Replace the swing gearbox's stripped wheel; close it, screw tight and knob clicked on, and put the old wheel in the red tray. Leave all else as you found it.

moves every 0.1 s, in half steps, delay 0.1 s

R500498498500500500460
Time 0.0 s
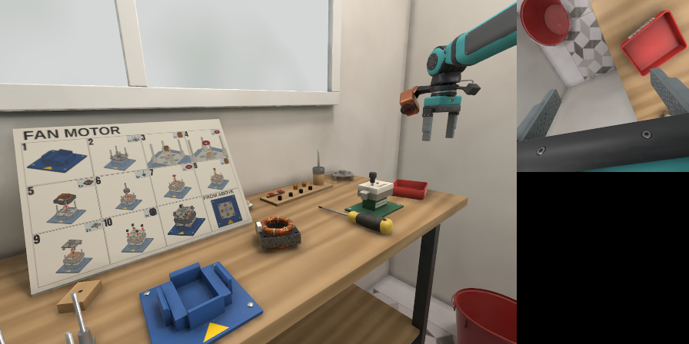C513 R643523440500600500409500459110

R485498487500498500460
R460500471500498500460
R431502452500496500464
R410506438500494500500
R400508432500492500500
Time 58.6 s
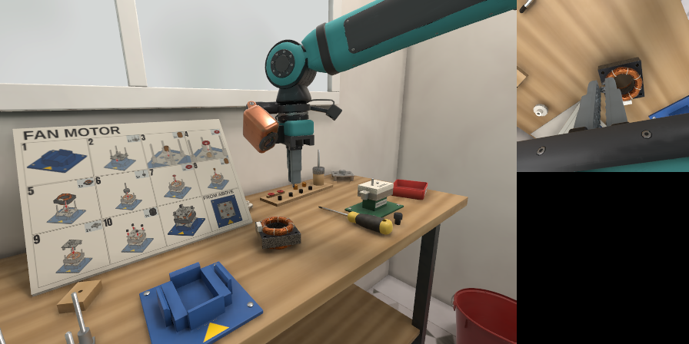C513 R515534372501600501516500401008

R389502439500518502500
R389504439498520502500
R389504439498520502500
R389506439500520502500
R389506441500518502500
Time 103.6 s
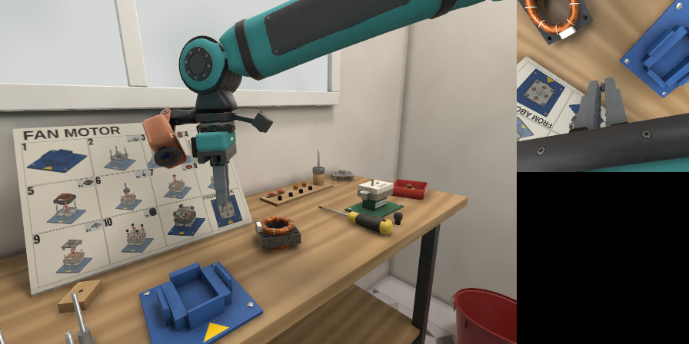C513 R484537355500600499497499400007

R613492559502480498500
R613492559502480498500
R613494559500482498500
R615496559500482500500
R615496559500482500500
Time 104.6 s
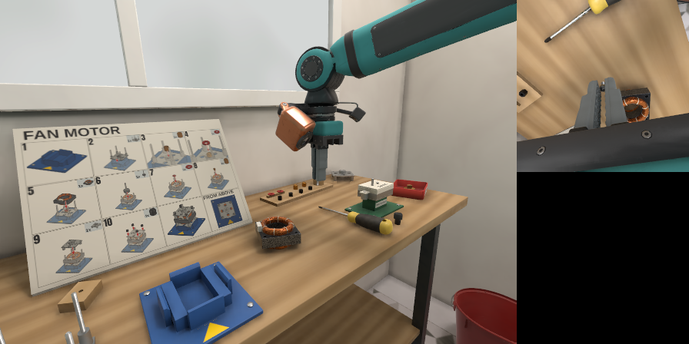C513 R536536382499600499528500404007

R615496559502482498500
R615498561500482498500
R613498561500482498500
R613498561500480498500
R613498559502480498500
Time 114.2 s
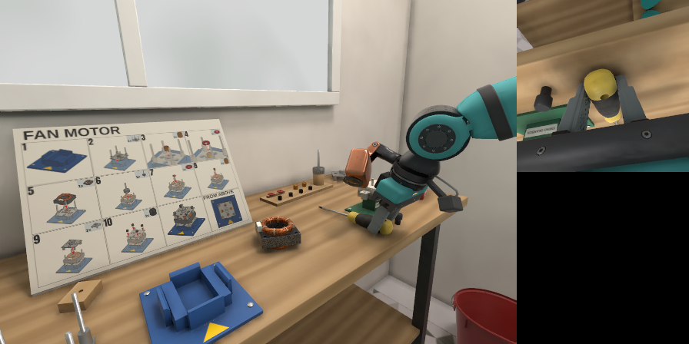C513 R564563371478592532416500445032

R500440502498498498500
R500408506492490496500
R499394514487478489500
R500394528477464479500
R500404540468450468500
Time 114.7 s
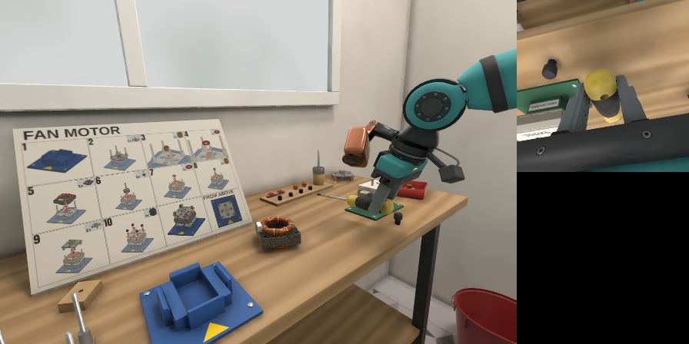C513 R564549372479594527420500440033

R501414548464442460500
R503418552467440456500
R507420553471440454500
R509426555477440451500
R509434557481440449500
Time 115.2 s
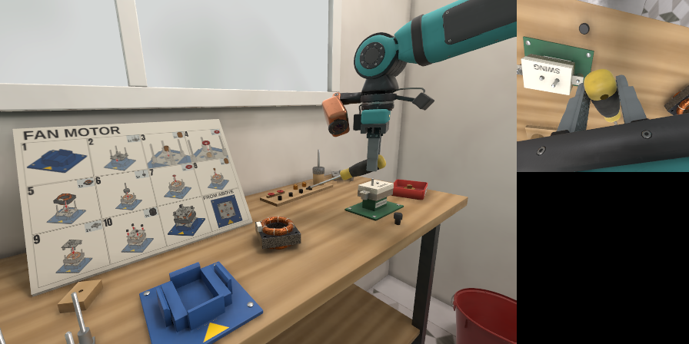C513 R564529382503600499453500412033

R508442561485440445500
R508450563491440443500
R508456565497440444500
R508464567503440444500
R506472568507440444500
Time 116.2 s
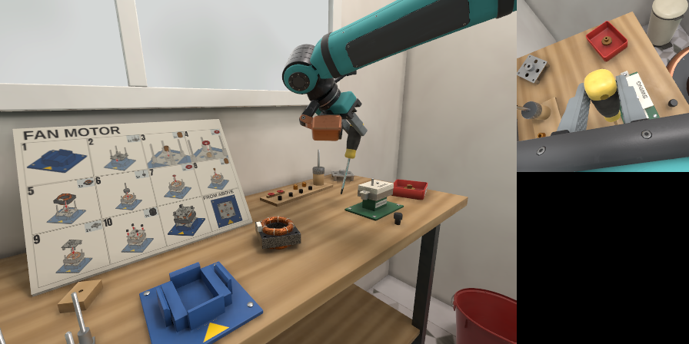C513 R567512413569563535545500411033

R498542540518464475500
R499552522511480487500
R500548508504490498500
R500530500491496511500
R500516498479498523500
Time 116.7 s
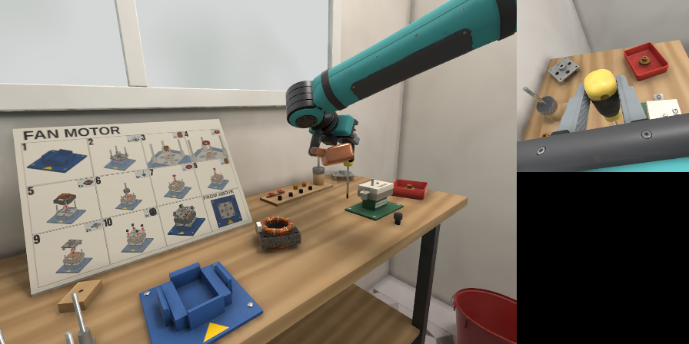C513 R566520422567544559566500425033

R500512498470500530506
R500512498468500532500
R500512498468500534500
R500512496468500534500
R500512496470500534500
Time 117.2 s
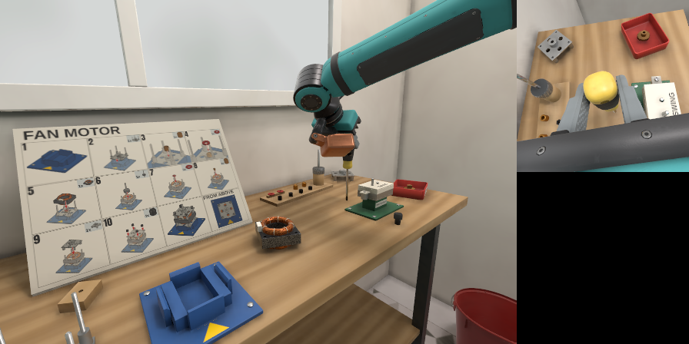C513 R566522422555567549567500426033

R498510496470500532500
R498510496470500532500
R496508496468500534500
R498508494468500534500
R498508494470500534500
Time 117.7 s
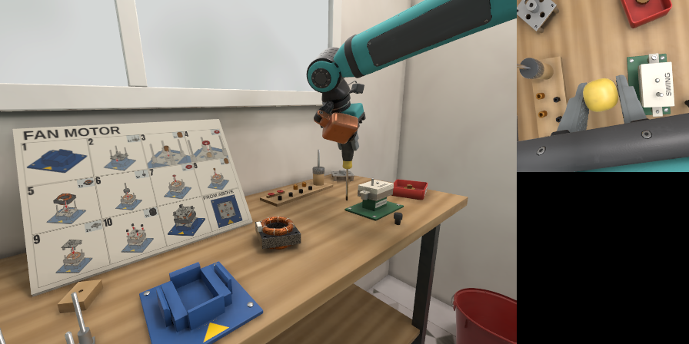C513 R565524421535589531567500426033

R496508494470500532500
R496508494470500532506
R496508496468500532500
R496508496470500532500
R496506496479500523500
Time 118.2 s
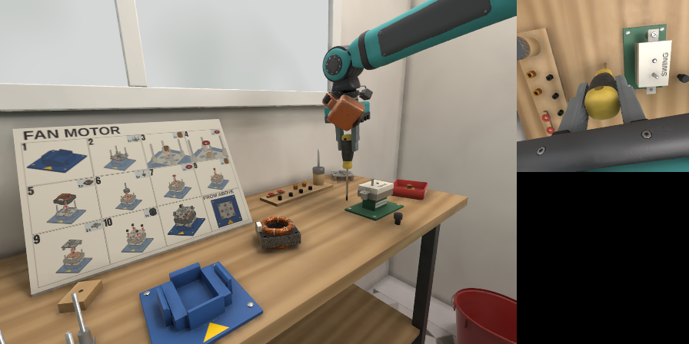C513 R564525420510599509567500426032

hold
hold
hold
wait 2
R502474498500500502490
R504442498500498502500
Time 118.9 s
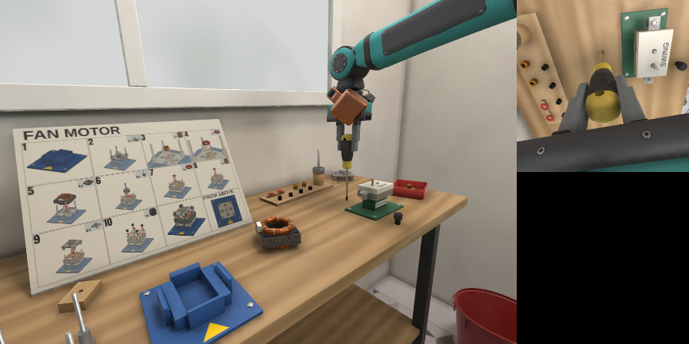C513 R563525420501600500567500426031

R512404493500488500500
R525390487500472500500
R547404477500442500500
R572432466500412500500
R587464457500392498500
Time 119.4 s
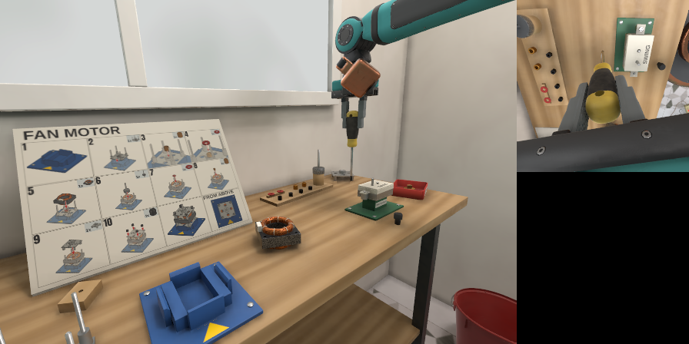C513 R567507418499600500579500438031

R591486455500388498500
R578504463500404498500
R562514472500424498500
R537512482500454498500
R517506491
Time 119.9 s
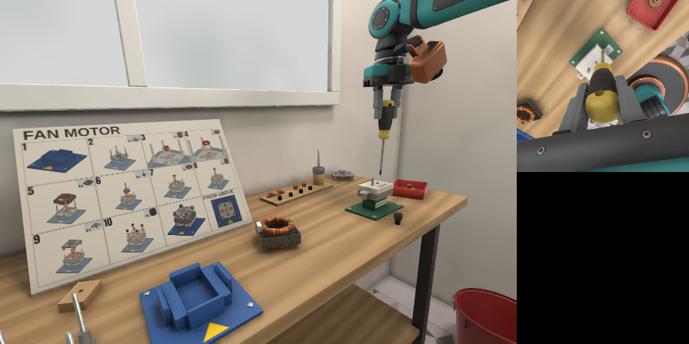C513 R585504409499600500599501512031

hold
hold
R502498498
hold
hold
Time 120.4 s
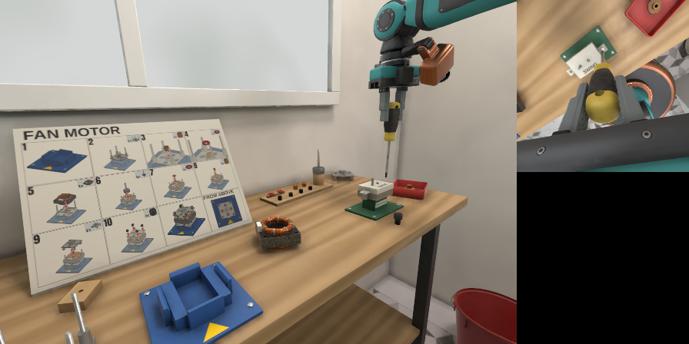C513 R587505408500600500598500521031

hold
R502498498
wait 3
R500504498
R500512498
R500516498
R502516498
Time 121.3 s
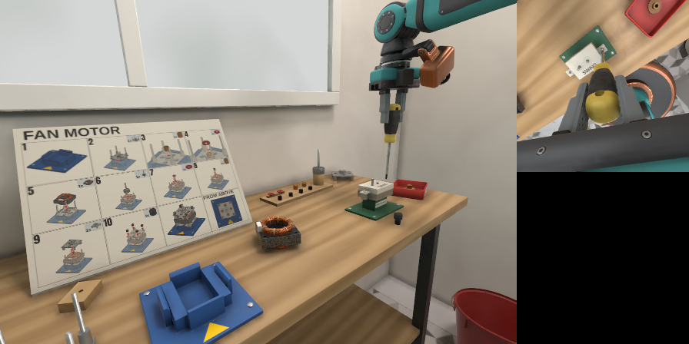C513 R588507408500600500598500521031

R502512498
R500510498
hold
R500504498
hold
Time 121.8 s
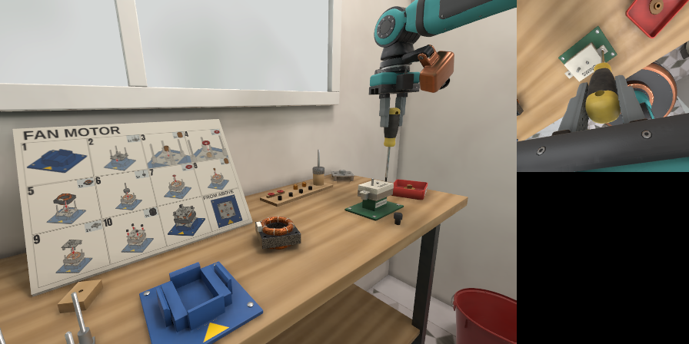C513 R587509408500600500598500521031

hold
R500504498500544500500
R498504498500588500500
R496504498500618500500
R498502500500624500500
R498502502500626500500
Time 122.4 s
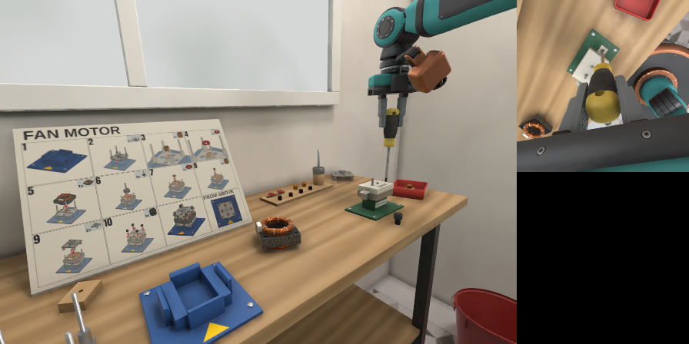C513 R587509408500600500597500478031

R498502502500630502500
R498502502500632500500
R500502502500632500500
R502502502500632500500
R502502502500632500500
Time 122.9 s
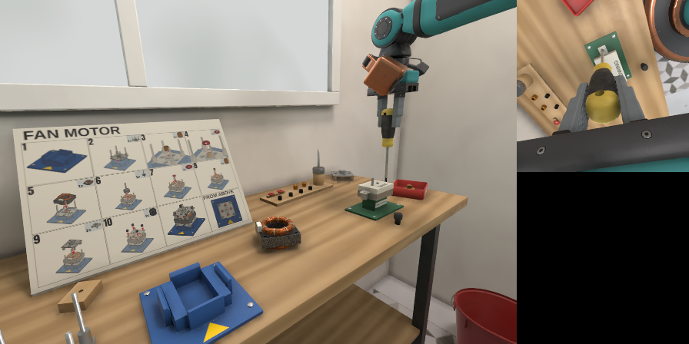C513 R586509409500600500531500405031

R502502502500632500500
R504502502500630500500
R504502500500630500500
R506502500500632500500
R504502500500632500500
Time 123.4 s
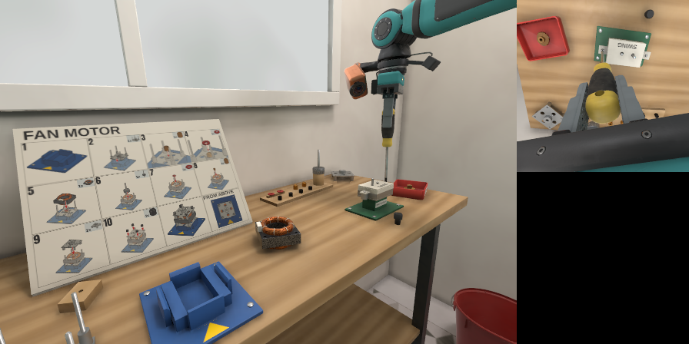C513 R587509410500600500434500425031

R506502498500632500500
R504502496500632498500
R504502496500632498500
R504502496500632498500
R504502496500632500500
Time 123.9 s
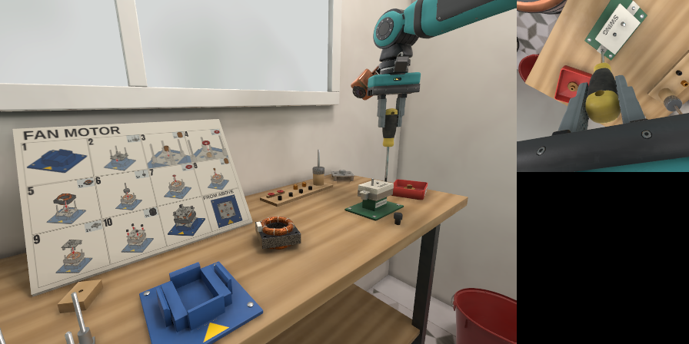C513 R588509410500600500402500520031

R504502494500632500500
R504502494500630500500
R502502494500630500500
R500502494498628500500
R498502494498626498500
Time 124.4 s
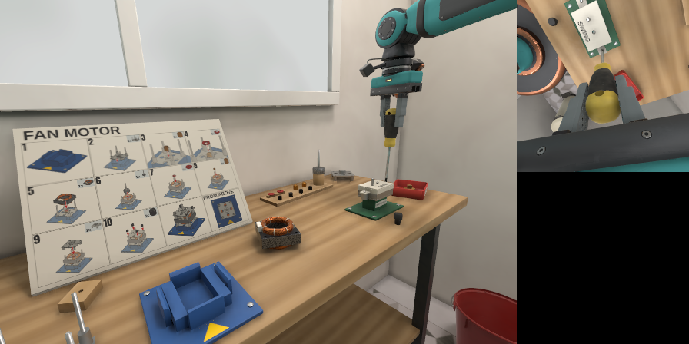C513 R589509410499600500468499595031

R498502494498624500500
R498502494500624500500
R498502494500626500500
R498502494500602500500
R498502496500560500500
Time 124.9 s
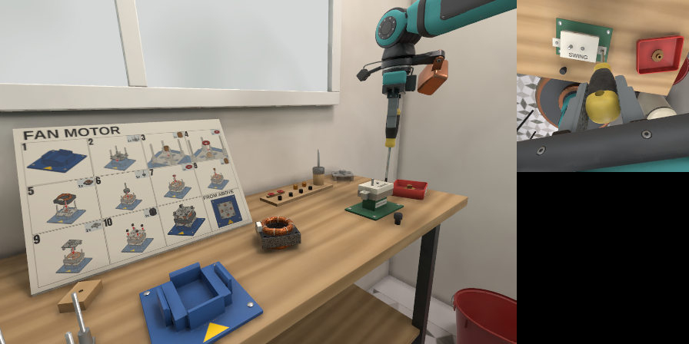C513 R588509409500600500562500578031

hold
hold
hold
R502496498
R502492498498492500500
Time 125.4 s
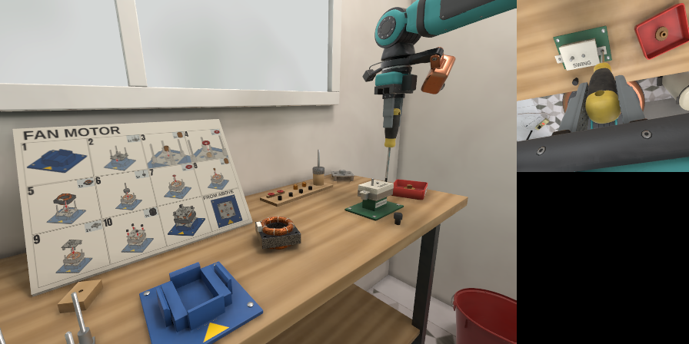C513 R588509408500600500581500559031

R502490500500454500500
R504492500500410500500
R504496502500382500500
R502498502500374500500
R502498502500372500500
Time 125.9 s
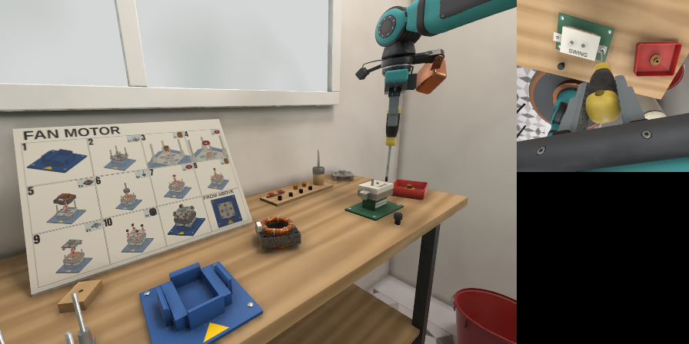C513 R588509409500600500537500593031

R500498502502372500500
R500498502502372500500
R498496502502370500500
R498496502500370500500
R498498502500370502500
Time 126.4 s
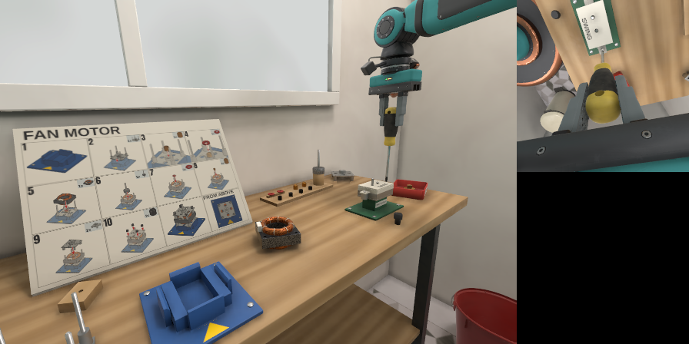C513 R588508410501600500439500579031

R498498502500372502500
R498498500500372502500
R496496498500372500500
R496498498500372500500
R496498498500372500500
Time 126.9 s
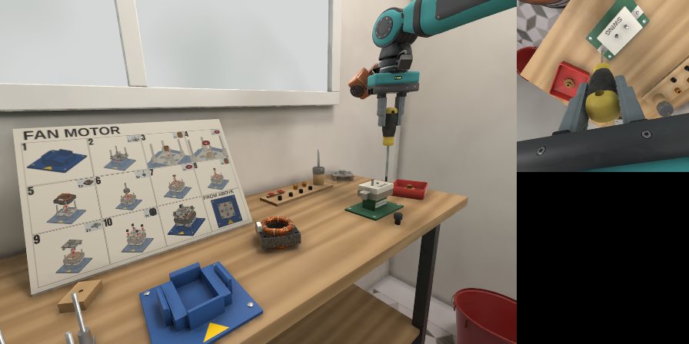C513 R587508410500600500401500489031

R498498496500370500500
R498496494500370500500
R498496494500372500500
R498498494498372500500
R498498494498372500500
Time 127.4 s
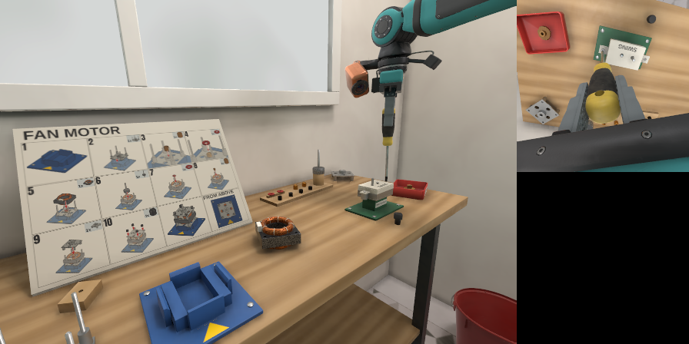C513 R587508410500600501458501409031

R500498494498370500500
R502498494500370500500
R502498494500376500500
R502502496500414500500
R500506498498462500500
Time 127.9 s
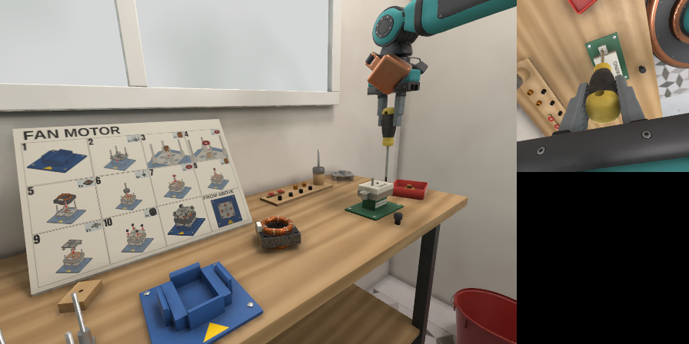C513 R587509409500600501555501416031

R500508500498530500500
R500504500500584500500
R500502502500618500500
R500502502500628500500
R502502504500630500500
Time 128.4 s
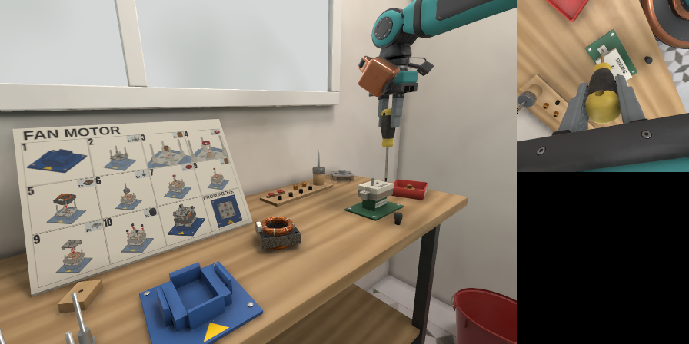C513 R586509409500600500515500401031

R502502502500630500500
R504502502500632500500
R504502500500632500500
R506502500500632500500
R506502498500630500500
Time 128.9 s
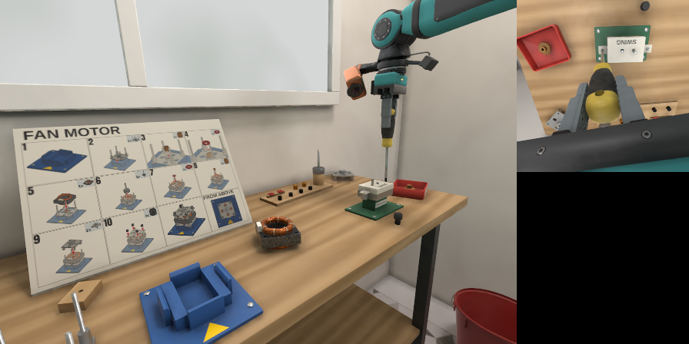C513 R587509410500600500423500436031

R506502498500630500500
R504502496500630498500
R504502496500632498500
R504502496500632498500
R504502494500632500500
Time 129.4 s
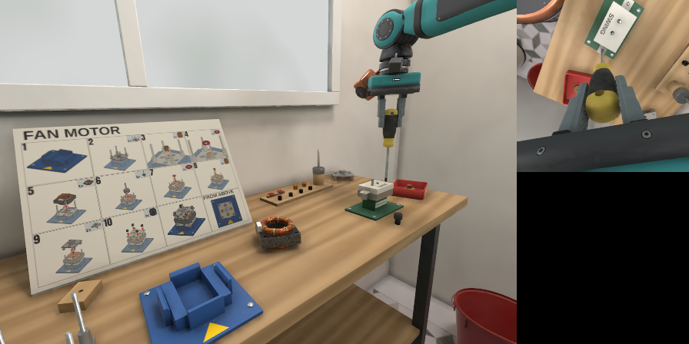C513 R588509410500600500406500533031

R504502494500630500500
R502502494500630500500
R502502494498630500500
R500502494498630498500
R500502492500632500500
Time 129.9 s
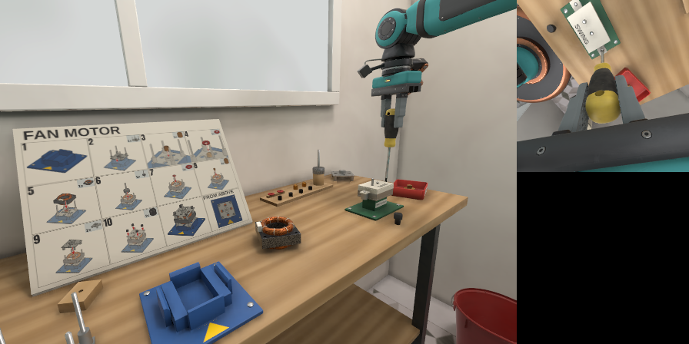C513 R589509410499600500480500598031

R498502492500632500500
R498502494500632500500
R496502496498628500500
R498502496498594500500
hold
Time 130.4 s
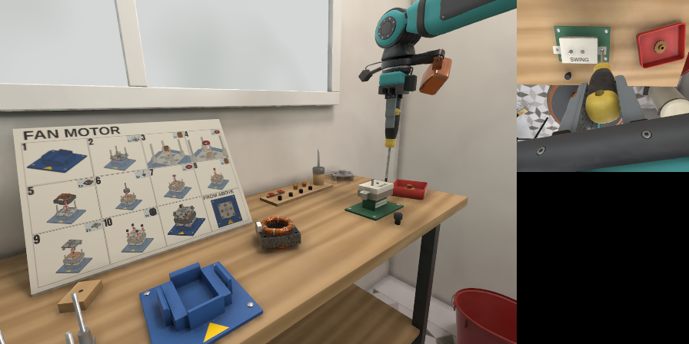C513 R588509409500600500573500569031

hold
hold
R500496498
R500492498500494500500
R502490498500456500500
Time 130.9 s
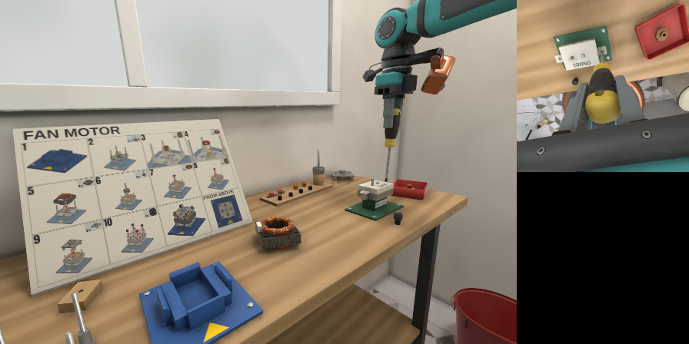C513 R588509409500600500580500560031

R504492500500412500500
R504496502500382500500
R502498504500374500500
R502498502500372500500
R502498502502372500500
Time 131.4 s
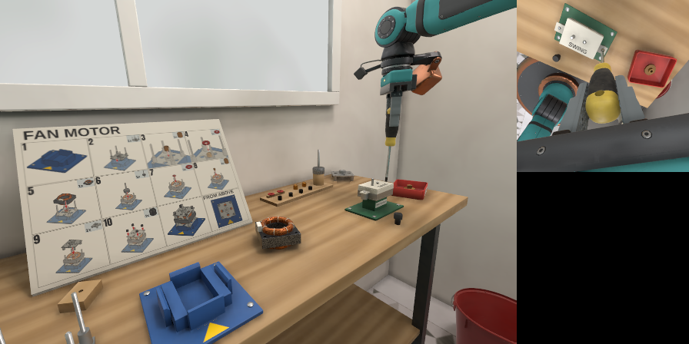C513 R588509409500600499517501598031

R500498502502370500500
R498496502502370500500
R498496502500372500500
R498498502500372502500
R498498502500372502500
